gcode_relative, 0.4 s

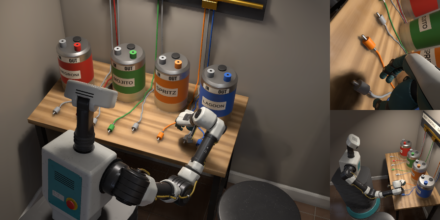R 615 -95 793, 41 0 -91, -1 100 0, 39, tips 15 20 124, 24 74 125, 6 74 125, -10 40 67, -21 39 60. Base. Camera -631 -712 2242, 62 37 -69, 53 -85 3

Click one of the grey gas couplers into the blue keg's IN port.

G91 G1 X2.3 Y2.0 Z-34.0 A0.1 B0.1 C6.3 S39.2
